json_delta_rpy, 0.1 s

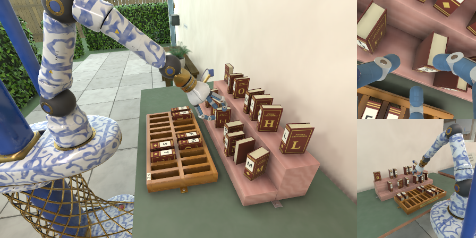R 639 -65 1054, 66 0 -75, -6 -100 -6, 44, tips 0 -30 147, 26 15 147, -26 15 147. Base. Camera 430 -666 1430, 8 83 -55, 99 -14 -7

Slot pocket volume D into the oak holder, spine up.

{"arm": {"position": {"x": 17.8, "y": 3.8, "z": 10.2}, "rotation": {"roll": -0.7, "pitch": -6.6, "yaw": 1.2}}}
